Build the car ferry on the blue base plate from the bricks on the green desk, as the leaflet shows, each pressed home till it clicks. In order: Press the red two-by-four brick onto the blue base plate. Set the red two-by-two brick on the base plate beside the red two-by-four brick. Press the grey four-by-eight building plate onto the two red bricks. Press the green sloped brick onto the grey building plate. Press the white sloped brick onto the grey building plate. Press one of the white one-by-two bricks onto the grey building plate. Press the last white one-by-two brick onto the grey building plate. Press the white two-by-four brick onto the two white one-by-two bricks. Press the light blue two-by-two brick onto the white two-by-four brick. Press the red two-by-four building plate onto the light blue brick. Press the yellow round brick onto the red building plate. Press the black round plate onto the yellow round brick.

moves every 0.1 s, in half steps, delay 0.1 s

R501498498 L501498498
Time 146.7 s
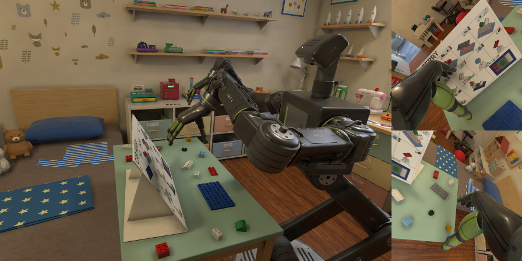C520 R509572550500600500400500494096t515488623i521606624m504606625r487607622l472604602e578573588 L497577437499600500600501506096t515512623i521394624m504394625r487393622l472396602e544551367

R501494498 L501494498
R502482499e500486500 L502484499e500486500
R504470499e502470501 L504470499e500470500
R503456497e500462500 L503456497e500462500
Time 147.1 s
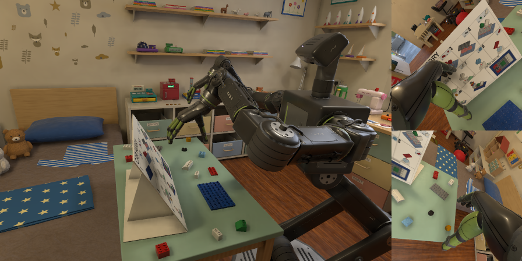C520 R509570550500600500400500494096t515488623i521606624m504606625r487607622l472604602e578572587 L497575437499600500600501506096t515512623i521394624m504394625r487393622l472396602e544550367

R503448497e493458496 L503448497e499456502
R501448498e495456497 L501450498e499454502
R501452498e500454500 L502452499e501454502
R502458499e500460500 L502458499e500460500
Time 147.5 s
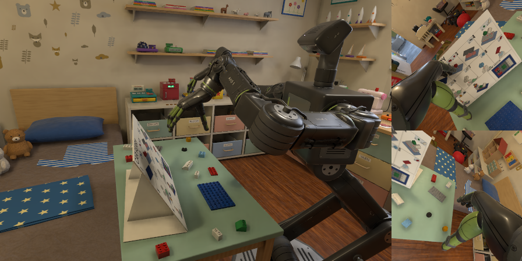C520 R509559550500600500400500494096t515488623i521606624m504606625r487607622l472604602e577560587 L497563436499600500600501506096t515512623i521394624m504394625r487393622l472396602e544538367

R502460499e500462500 L502460499e500462500
R501458498e500462500 L501460498e500462500
R503458497e500462500 L501460498e500462500
R503458497e500462500 L503460497e500462500
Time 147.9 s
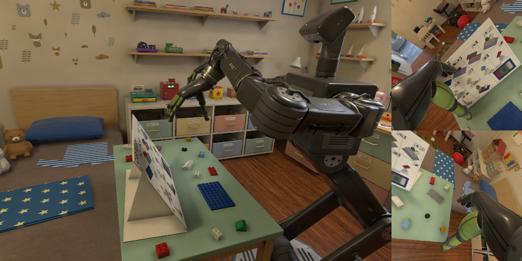C520 R509551550500600500400500494096t515488623i521606624m504606625r487607622l472604602e577554587 L497556437499600500600501506096t515512623i521394624m504394625r487393622l472396602e544532367

R504460499e502462499 L503462497e500464500
R502456499e500460500 L504458499e500460500
R501458498e500460500 L502458499e499460502
R503464497e504462501 L501462498e500464500
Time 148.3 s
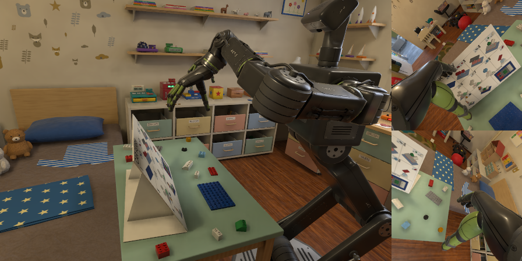C520 R509541550500600500400500494096t515488623i521606624m504606625r487607622l472604602e577543587 L497546437499600500600501506096t515512623i521394624m504394625r487393622l472396602e544521367

R503472497e511464503 L501472498e499468498
Re509478503
R501494498
hold
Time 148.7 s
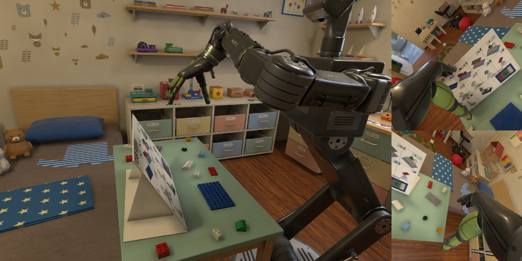C520 R509538550500600500400500494096t515488623i521606624m504606625r487607622l472604602e579538588 L497543437499600500600501506096t515512623i521394624m504394625r487393622l472396602e544517367

hold
hold
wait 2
Ri501500500m501500500r500484501l500495502
Ri502500500r500456492l502471507
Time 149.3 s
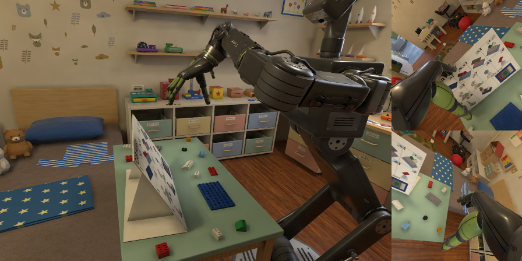C520 R509538550500600500400500494096t515488623i521606624m504606625r487607622l472604602e578539588 L497543437499600500600501506096t515512623i521394624m504394625r487393622l472396602e544517367

Ri502500500m502500500r502439465l506443491
Rr503455448l507443463
Rl504470455
Rl500494469
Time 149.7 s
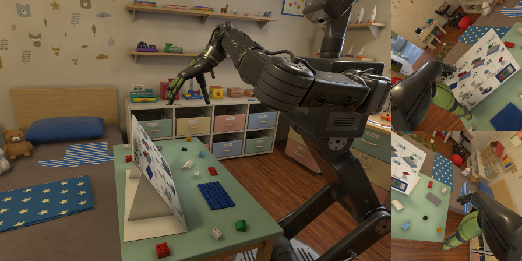C520 R509538550500600500400500494096t515488623i523605624m506606625r489542587l478544591e578539588 L497543437499600500600501506096t515512623i521394624m504394625r487393622l472396602e544517367

Rl500502489
Rr500501496l501501496
B501496505
Rr500500498 B502489515
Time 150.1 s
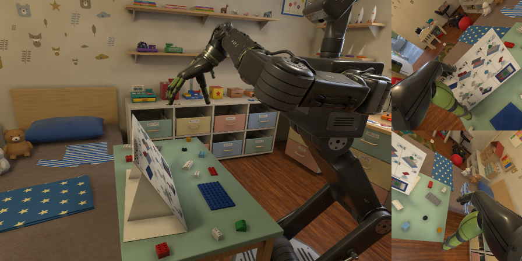C520 R509538550500600500400500494096t515488623i523606624m506606625r490540569l479539561e578539588 L497543437499600500600501506096t515512623i521394624m504394625r487393622l472396602e544517367

Rr500500499 B503480527
B505471539
B508463550
B510456559
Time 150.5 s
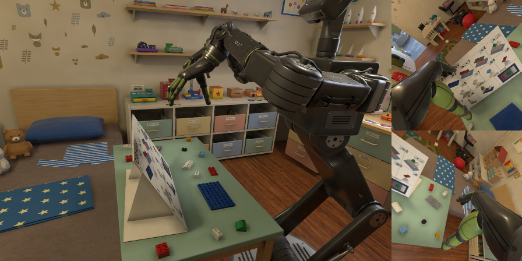C520 R498538548500600500401500485096t515488623i523606624m506606625r490540566l479539560e560539594 L497543434499600500599501516096t515512623i521394624m504394625r487393622l472396602e551517371

B511451566
L501498502 B511448571
B512445575
B513444577
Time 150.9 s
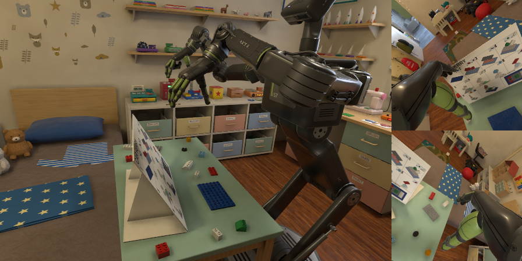C520 R478538545500600500405500468096t515488623i523606624m506606625r490540566l479539560e536539599 L497543432499600500595501533096t515512623i521394624m504394625r487393622l472396602e561517378

B513445576
B512447573
B511450568
B510455561
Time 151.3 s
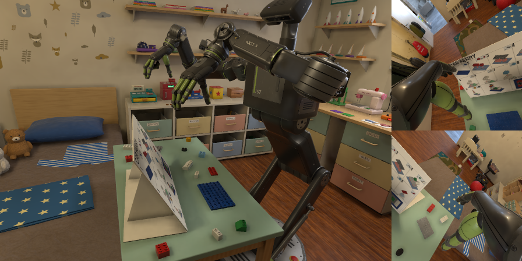C520 R455538534500600500415500447096t515488623i523606624m506606625r490540566l479539560e498539600 L499543429499600499585501553096t515512623i521394624m504394625r487393622l472396602e573517390

B508461553
B506468543
B505477531
B503486519
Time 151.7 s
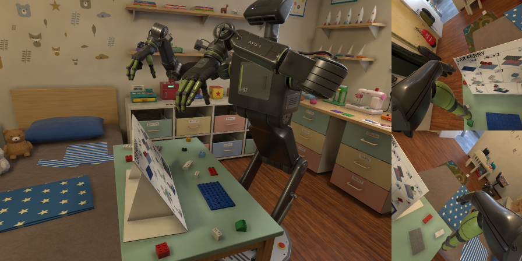C520 R439538523500600500425500434096t515488623i523606624m506606625r490540566l479539560e471539595 L500543426500600499575501567096t515512623i521394624m504394625r487393622l472396602e580517400

hold
hold
hold
hold
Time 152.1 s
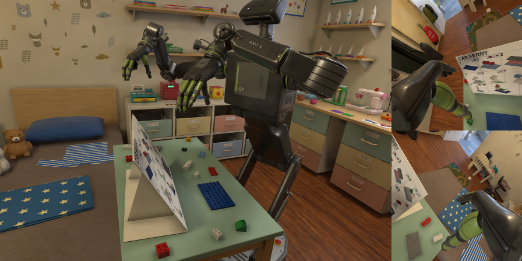C520 R437538520500600500427500431096t515488623i523606624m506606625r490540566l479539560e466539593 L501543425500600500572501569096t515512623i521394624m504394625r487393622l472396602e582517402

hold
hold
hold
hold
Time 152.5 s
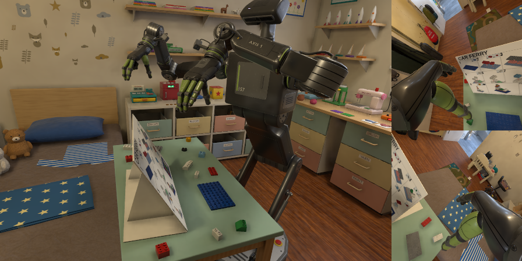C520 R437538520500600500427500431096t515488623i523606624m506606625r490540566l479539560e466539593 L500543426500600499572501569096t515512623i521394624m504394625r487393622l472396602e581517402

R504504499500496500500t500501500i500499500m500499500
R498538494500482500500t500512501i500485501m500488500
R493578490500464500500
R490604486500452500500t500513501i501488500m500488500e530528537
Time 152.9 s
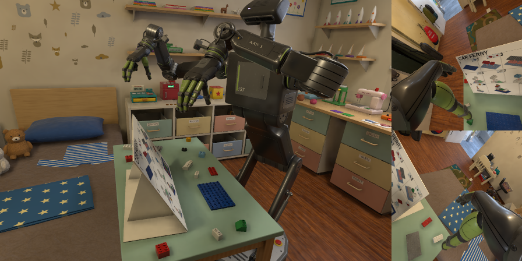C520 R436544519500600500434500425087t515495624i523595626m506599625r490540566l479539560e469540598 L501543425499600500572501569096t515512623i521394624m504394625r487393622l472396602e581517402

R487612485498448501500t500511500i501489500m500488500e521542514
R487618483498446501500t500512500i500488500m500488500e516560497
R488616483499446502500t500511500i500495500m500489500e510562484
R488616483501446502500t500504500i500496500m500495500
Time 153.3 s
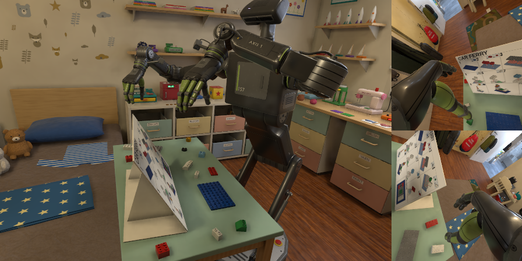C520 R433566516501600500464500407061t515508624i524582625m506585625r490540566l479539560e472548600 L501543426500600499572501569096t515512623i521394624m504394625r487393622l472396602e581517402

R489618485501444502500t500503500m500496500
R488616483498444501500t500503500
R488616483498446501500t501516498i499492499m500492498r500500498l500500498 L502498501
R489610485499450502500t500505499i500497499m500497499r500500499l500500499
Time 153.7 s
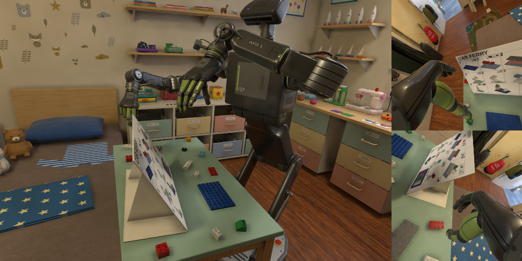C520 R430593512501600500504500400049t515514625i524578625m506579625r490540566l479539560e473561591 L501543426500600499572501569096t515512623i521394624m504394625r487393622l472396602e581517402

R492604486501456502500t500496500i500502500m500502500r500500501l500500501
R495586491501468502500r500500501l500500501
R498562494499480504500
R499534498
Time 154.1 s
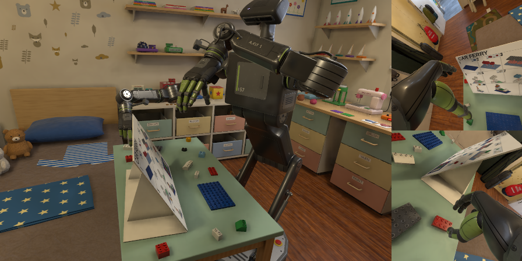C520 R427616510501600500535500406046t515517624i524577625m506578625r490540566l479539560e472570579 L501543426500600499572501569096t515512623i521394624m504394625r487393622l472396602e581517402

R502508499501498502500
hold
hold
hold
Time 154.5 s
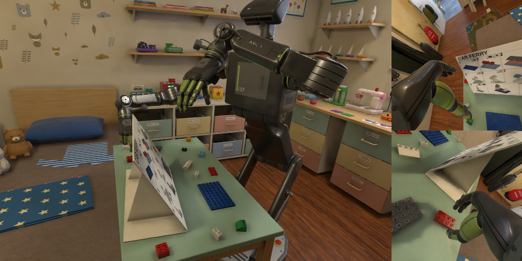C520 R427620509500600500539500408048t515515624i524578625m506578625r490540566l479539559e472571577 L501543426500600499572501569096t515512623i521394624m504394625r487393622l472396602e581517402

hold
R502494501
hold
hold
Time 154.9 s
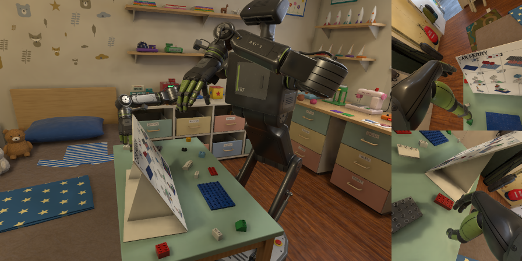C520 R427620509500600500539500408048t515515624i524578625m506578625r490540566l479539559e472571577 L501543426500600499572501569096t515512623i521394624m504394625r487393622l472396602e581517402

hold
R514498479500498500500
R528498460500496500500
R544492453500494500500
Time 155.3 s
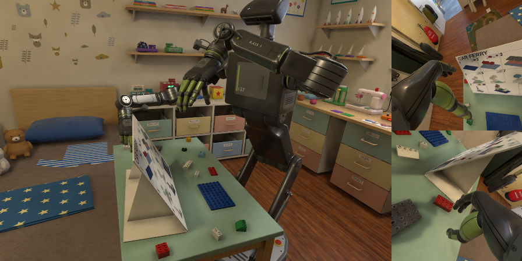C520 R429620506500600500540500408048t515515624i524578625m506578625r490540566l479539559e472571576 L501543426500600499572501569096t515512623i521394624m504394625r487393622l472396602e581517402

R556488458500494500500
R554496473
R543506485
R525506492
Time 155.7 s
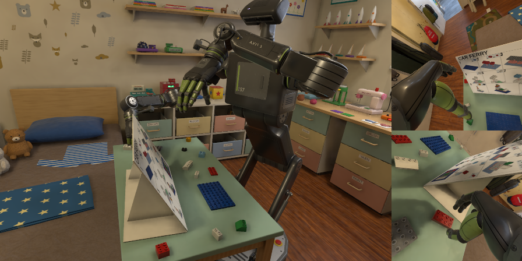C520 R440620499500600500543500410048t515515624i524578625m506578625r490540566l479539559e474574576 L501543426500600500572501569096t515512623i521394624m504394625r487393622l472396602e581517402

hold
hold
hold
R502522501
R501548504
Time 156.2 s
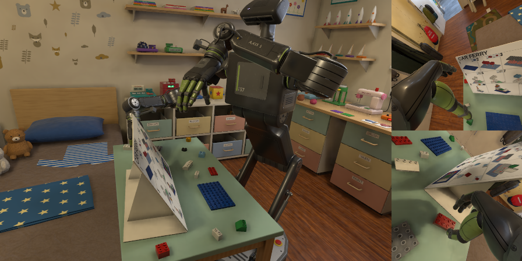C520 R441620498500600500543500410048t515515624i524578625m506578625r490540566l479539559e475575576 L501543426500600499572501569096t515512623i521394624m504394625r487393622l472396602e581517402

R501552504
R501538502t500501500
R502526499t500508500i500497500m500497500r500500499
R504516499t500502500i500498500m500498500r500501500
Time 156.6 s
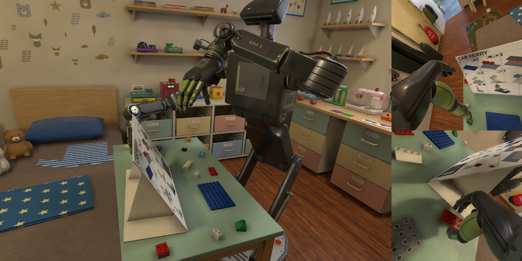C520 R440630499500600500543500410048t515515624i524578625m506578625r490540566l479539559e477578574 L501543426500600499572501569096t515512623i521394624m504394625r487393622l472396602e581517402

R502508501t500509499i500495500m500496500r500500499l500500499
Rt500498500i500500501m500500501r500500501l500499500
R502496499i500501500
Rt500502501i500494500m500495500l500500501
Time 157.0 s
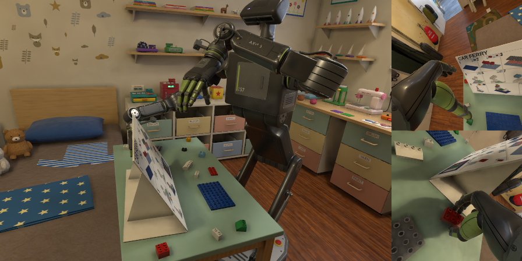C520 R440633499500600500543500410038t515522624i524574626m506575625r490540566l479539559e477579574 L501543426500600499572501569096t515512623i521394624m504394625r487393622l472396602e581517402

Rt500504500
Rt500505500m500494500
Rt500505500i500494500m500495500r500500499
Ri500494500m500495500
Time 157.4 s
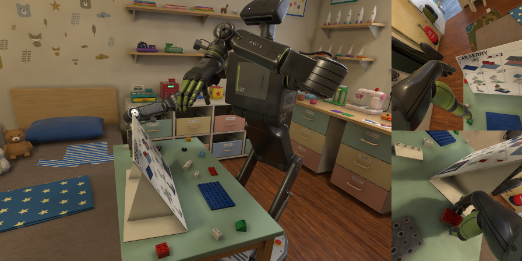C520 R440633499500600500543500410032t515523624i524569626m506570625r490540567l478539560e477579573 L501543426500600499572501569096t515512623i521394624m504394625r487393622l472396602e581517402

Rt500501500i500499500m500499500
Rt501512497i499495498m500495498r500500499l501500498
Rt502524493i498490497m500490496r500500497l501500497
Rt503531489i498485495m500486494
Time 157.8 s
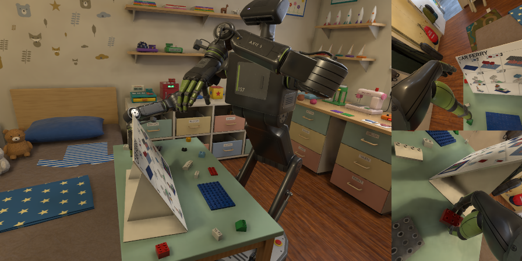C520 R441633499500600500543500410028t515524625i524567626m506568626r490540566l479539559e477579573 L501543426500600499572501569096t515512623i521394624m504394625r487393622l472396602e581517402

R502486501t503529489r500500497l501500497
R502472501t503529489i498483495m499485494r500500497
R502454499r500500497l500500498
R502444499r500500497l500500498
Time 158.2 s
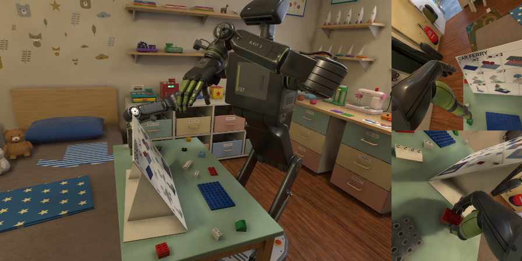C520 R441629499500600500543500410026t516526624i524567626m507567625r491540561l479539555e476577575 L501543426500600499572501569096t515512623i521394624m504394625r487393622l472396602e581517402

R502460499
Rr500501497l500501498
hold
hold
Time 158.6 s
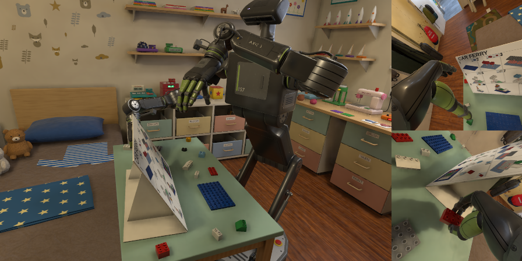C520 R441623499500600500543500410026t516526624i524567626m506567625r491540559l479539553e475576576 L501543426500600499572501569096t515512623i521394624m504394625r487393622l472396602e581517402

Rt502529490r499501499l500501499
R502492506500496500500
R498468528500488500500
R494442554500476500500r500501499l500501499
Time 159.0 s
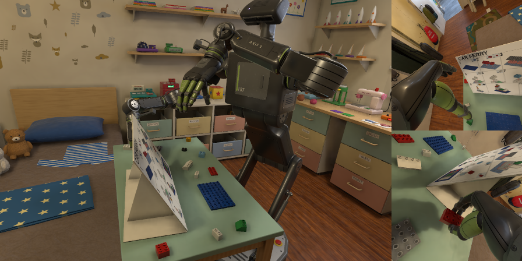C520 R440622500500600500545500411026t515526624i524566626m506567625r490541557l478541552e475575576 L501543426500600499572501569096t515512623i521394624m504394625r487393622l472396602e581517402

R501428573500462500500
R519426576500452500500
R554438546499448498500
R588458509501448498500
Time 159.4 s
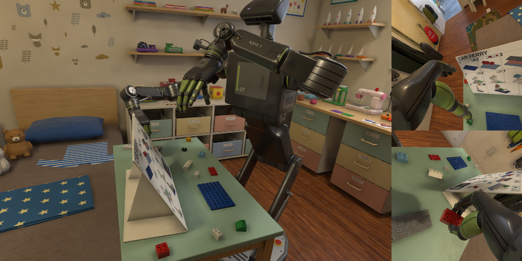C520 R442607514499600499569500428026t515526624i524566626m506567625r490542556l478542551e472567583 L501543426500600499572501569096t515512623i521394624m504394625r487393622l472396602e581517402

R605480474502456499500
R606498451502466499500
R604508437501472498500
R600510432499476498500
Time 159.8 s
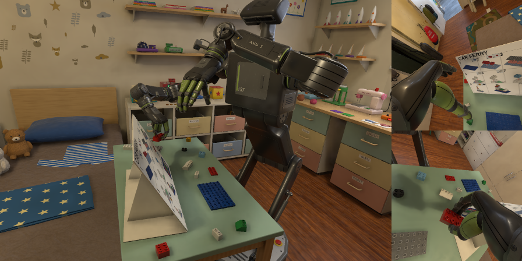C520 R464604507500600500588500452026t515526624i524566626m506567625r490542556l478542551e473569582 L501543425500600500572501569096t515512623i521394624m504394625r487393622l472396602e581517402

R597512428499478498500
R593514428499478498500
R590514424500478500500
R589514421500480500500
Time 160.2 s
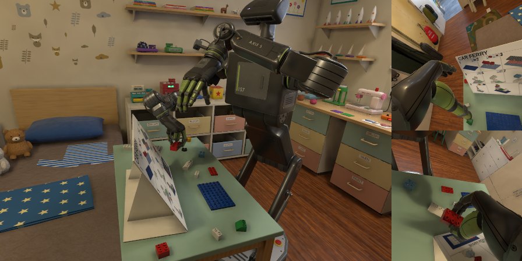C520 R486608489500600501595500470026t515526624i524566626m506567625r490542556l478542551e475579563 L501543426500600499572501569096t515512623i521394624m504394625r487393622l472396602e581517402

R588514419498478499500
R584516418498476499500
R581516415500474500500
R578516412500472500500
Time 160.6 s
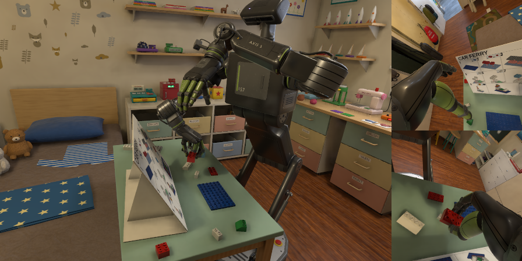C520 R502612473501600501599499485026t515526624i524566626m506567625r490542556l478542551e478583547 L501543425500600499572501569096t515512623i521394624m504394625r487393622l472396602e581517402

R573514409498470501500e533486388
R570516408498468499500e520460387
R565518405498466499500e524446380
R554522410500466500500e548450383
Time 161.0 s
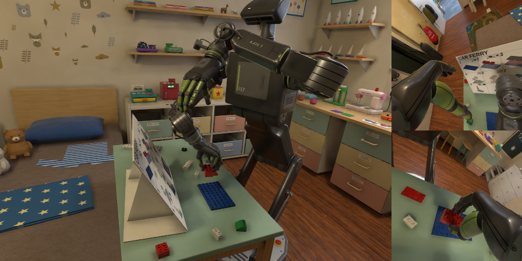C520 R519617450501600502599499512026t515526624i524566626m506567625r490542556l478542551e486576515 L501543425500600499572501569096t515512623i521394624m504394625r487393622l472396602e581517402

R546528423498468501500t504530490r500501500e556454397
R532534442498476501500e549454420
R514534471498488501500e528468454
R502528493e509484483
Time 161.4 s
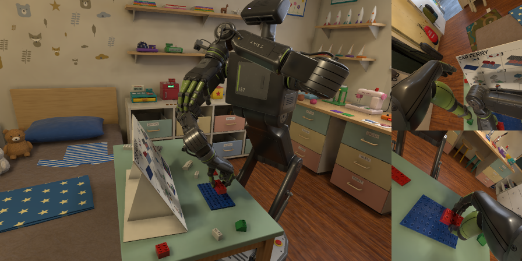C520 R527623437501600502596499529026t515526624i524566626m506567625r490543556l478542551e495568499 L501543425499600500572501569096t515512623i521394624m504394625r487393622l472396602e581517402

R497516503498500499500e499496498
hold
hold
hold
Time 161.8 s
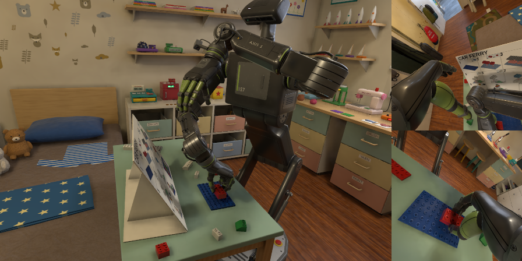C520 R526626437501600501596499530026t516526624i524566626m506567625r490543556l478542551e496566497 L501543425500600500572501569096t515512623i521394624m504394625r487393622l472396602e581517402

hold
hold
R499498504
R500498506
hold
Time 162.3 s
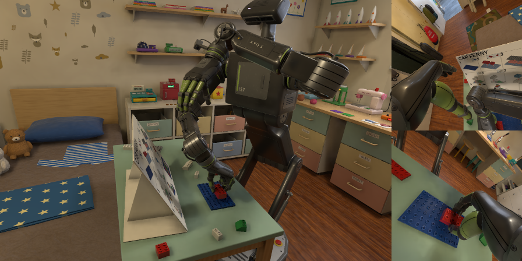C520 R526626437501600501596499529026t516526624i524566626m506567625r490543556l478542551e496567498 L501543425499600500572501569096t515512623i521394624m504394625r487393622l472396602e581517402

hold
hold
R496508499500502500500
R493518498e508494491
